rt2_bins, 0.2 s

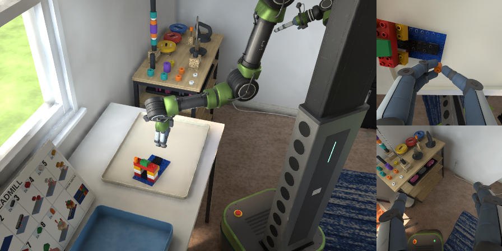R 512 -272 362, 72 1 -69, 1 -100 0, 126, tips 0 -75 146, 12 74 147, -12 74 147. L 202 570 115, -1 1 -100, 68 -73 -2, 5, tips 0 12 145, 12 -10 147, -12 -9 146. Base. Camera -880 1024 1166, 69 -36 -63, -44 -90 4

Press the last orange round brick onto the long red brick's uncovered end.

0 128 128 128 128 128 128 0 128 128 128 128 128 128 128 128 128 101 153 135 129 128 163 255 128 128 128 128 128 128 128 128 128 128 128 128
